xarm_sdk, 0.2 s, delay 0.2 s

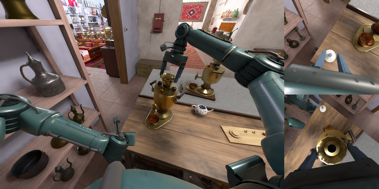R 537 -273 312, -9 23 -97, 94 33 -1, 96. L 396 -1 78, 65 -16 -75, -23 -97 0, 36. Base. Head -14 38. Camera 113 -20 556, 76 -19 -62, -24 -97 0
right.set_servo_cartesian([537.4, -272.7, 311.8, -179.6, -14.5, 109.4])
right.set_gripper_position(738)
left.set_servo_cartesian([396.2, -1.3, 78.1, 179.6, -41.7, -13.2])
left.set_gripper_position(275)
base.move(0.0, 0.0, 0.0)
head.move(-13.8, 38.1)

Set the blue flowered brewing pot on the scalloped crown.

right.set_servo_cartesian([537.6, -272.4, 313.7, -179.5, -14.3, 109.4])
right.set_gripper_position(808)
left.set_servo_cartesian([396.2, -1.4, 78.1, 179.6, -41.7, -13.2])
